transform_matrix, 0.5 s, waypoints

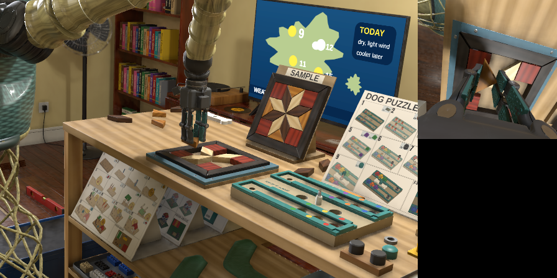R 517 -402 991, 1 0 -100, 98 -18 1, 32. Base. Camera -739 -1576 1486, 72 64 -28, 68 -73 7
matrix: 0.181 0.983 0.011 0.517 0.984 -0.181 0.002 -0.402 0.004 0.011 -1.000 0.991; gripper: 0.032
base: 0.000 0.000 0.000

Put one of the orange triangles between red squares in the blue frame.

matrix: 0.139 0.990 0.003 0.476 0.990 -0.139 -0.004 -0.443 -0.003 0.004 -1.000 0.970; gripper: 0.000
